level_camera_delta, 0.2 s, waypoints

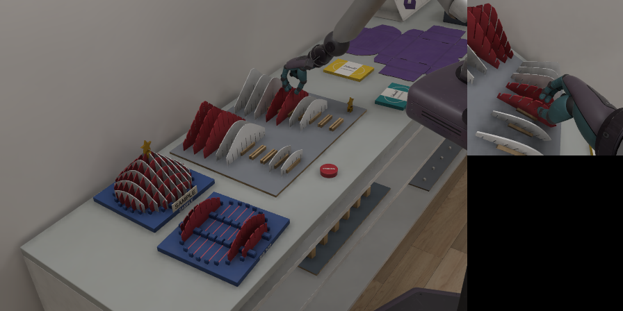R 129 899 1647, -13 99 10, -78 -17 60, 17, tips 15 31 124, 24 63 125, 7 63 125, -9 40 66, -21 39 59. Base. Camera 997, -4 57 82, 100 7 0

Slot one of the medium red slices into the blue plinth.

R500508500500500500499t500500500i500500500m500500500r500500500l499500499 B500500500
